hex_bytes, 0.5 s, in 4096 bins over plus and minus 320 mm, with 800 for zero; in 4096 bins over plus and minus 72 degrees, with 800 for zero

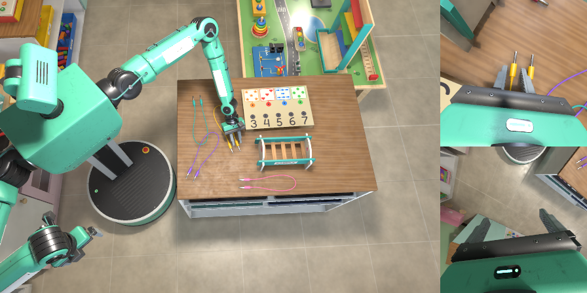R -414 1005 35, 0 100 0, 72 0 69, 110. L 101 1474 573, 21 79 -57, -94 0 -34, 28. Base. Camera 1491, 1 94 35, 100 -1 0

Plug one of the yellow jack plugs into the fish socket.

800800800800800800000800802801800800800FE2800800800
